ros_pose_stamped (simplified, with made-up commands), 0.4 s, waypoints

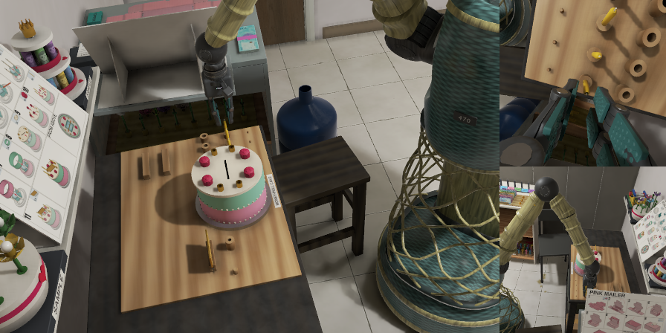R 469 -605 82, 1 0 -100, 76 -65 0, 23. Camera 1337 366 1104, -50 -52 -69, -64 76 -11
pose: {position: {x: 0.4695, y: -0.6053, z: 0.0819}, orientation: {x: 0.908, y: 0.418, z: 0.003, w: 0.000}}
gripper: {position: 0.0232}

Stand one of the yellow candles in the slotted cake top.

pose: {position: {x: 0.4696, y: -0.6052, z: 0.0659}, orientation: {x: 0.908, y: 0.419, z: 0.006, w: -0.002}}
